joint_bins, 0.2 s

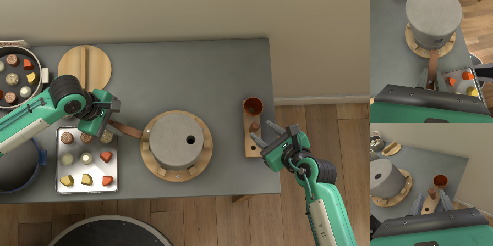R joints 11 62 -34 96 -83 35 -52, 567 -371 100, 50 57 -66, 75 -66 0, 42. L joints 29 18 -47 95 57 -82 129, 507 -4 79, -8 -49 -87, -99 15 1, 19. Torso joints 778. Base. Camera 278 -223 1348, 21 4 -98, 20 -98 0

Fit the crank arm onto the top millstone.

128 128 128 128 128 128 128 98 116 130 131 145 110 132 160 24 128 128 128 128
